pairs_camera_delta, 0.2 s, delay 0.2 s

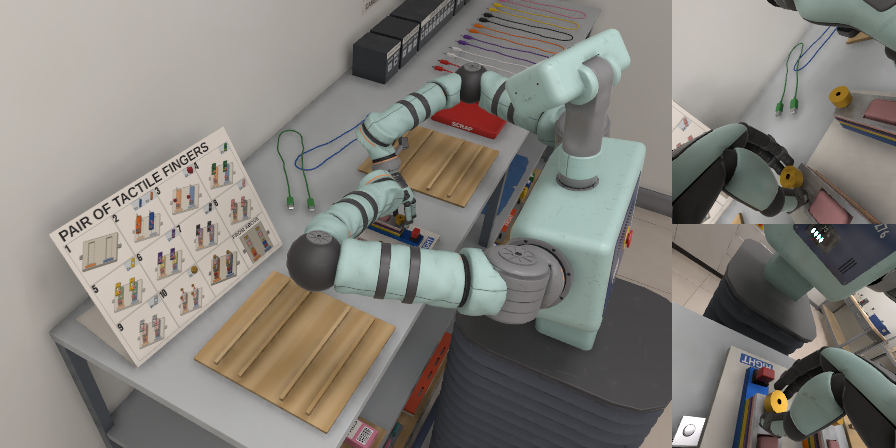R 147 -14 1391, -1 73 68, 51 59 -63, 26, tips 13 20 104, 17 59 106, 3 59 105. L 22 18 1355, -1 73 68, 71 48 -51, 26, tips 13 -20 105, 18 -59 105, 3 -59 105. Base. Camera 1847, 1 -74 -68

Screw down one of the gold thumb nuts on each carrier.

R: position x=+0 y=+0 z=+1 rotation rx=+0.0 ry=+1.5 rz=+1.8 grip=-10 thumb thumb_x=+0 thumb_y=+5 thumb_z=+0 index index_x=+0 index_y=-6 index_z=+0 middle middle_x=+0 middle_y=-5 middle_z=+0 | L: position x=+0 y=-1 z=+1 rotation rx=-0.1 ry=+1.4 rz=+1.2 grip=-11 thumb thumb_x=+0 thumb_y=-6 thumb_z=+0 index index_x=+0 index_y=+6 index_z=+0 middle middle_x=+0 middle_y=+5 middle_z=+0 | base forward=+0 left=+0 turn_left=+0.0
